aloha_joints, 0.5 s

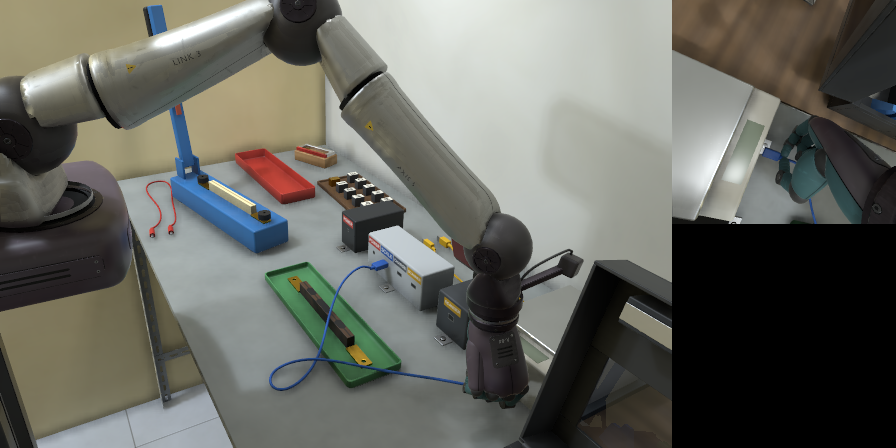R joints 15 72 -33 70 45 46 43, 572 -282 35, 17 55 -81, -12 -81 -58, 0, tips 16 38 107, 19 52 108, 7 45 63, -10 43 56, -22 42 51. Torso joints 771. Base. Camera 127 -726 583, 38 80 -46, 90 -43 0
[0.262, 1.251, -0.569, 1.229, 0.789, 0.798, 0.744, 0.00, 0.016, 0.038, 0.107, 0.019, 0.052, 0.108, 0.007, 0.045, 0.063, -0.010, 0.043, 0.056, -0.022, 0.042, 0.051, 0.771, 0.000, 0.000, 0.000]

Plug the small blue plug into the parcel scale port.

[0.260, 1.257, -0.571, 1.211, 0.787, 0.806, 0.756, 0.00, 0.020, 0.054, 0.097, 0.022, 0.038, 0.098, 0.007, 0.045, 0.063, -0.011, 0.044, 0.056, -0.022, 0.042, 0.051, 0.771, 0.000, 0.000, 0.000]
